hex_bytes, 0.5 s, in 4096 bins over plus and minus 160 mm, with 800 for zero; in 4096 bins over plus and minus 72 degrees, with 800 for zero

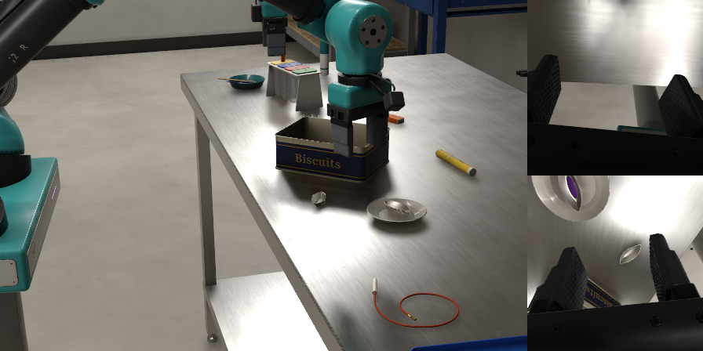R 146 456 1360, 2 100 0, -81 1 -59, 60. L 13 418 1945, 0 100 0, 10 0 -99, 94. Camera 589, -1 35 94, 100 2 0

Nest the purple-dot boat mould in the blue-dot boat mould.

7D484A7A08008008005C77FF800800800800800000
